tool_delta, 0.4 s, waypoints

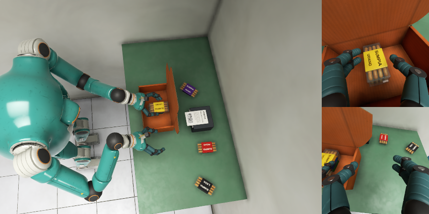R 45 1163 256, 78 61 15, 27 -12 -95, 81, tips 0 -50 146, 12 48 147, -12 48 147. L 44 1241 462, 83 56 -1, -11 14 -98, 66, tips 0 42 145, 12 -41 147, -12 -41 147. Base. Camera 2116, 5 94 35, 100 -5 0

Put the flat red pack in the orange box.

R536581613506504495501t500500500i500500500m500500500 L551463425493496482496t500499500i500501500m500501500 B500500500
